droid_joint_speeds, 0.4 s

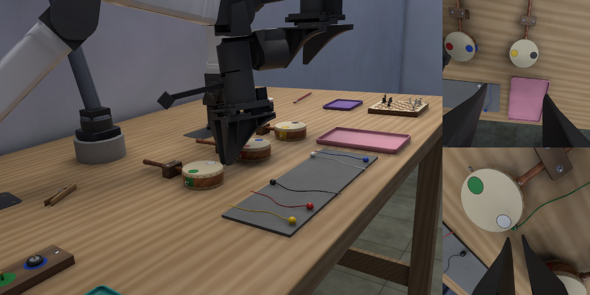R joints 64 50 55 74 101 -6, 282 76 27, 18 -7 -98, -93 32 -20, 16. L joints -2 -2 95 87 89 -3, 274 308 169, -1 -2 -100, 1 100 -2, 75. Camera 742 -414 256, -66 69 -30, 73 68 -6

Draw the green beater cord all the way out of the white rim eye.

[0.00, 0.00, 0.05, -0.02, 0.00, -0.05, 0.79, 0.00, 0.00, 0.00, 0.00, 0.00, 0.00, 0.00]
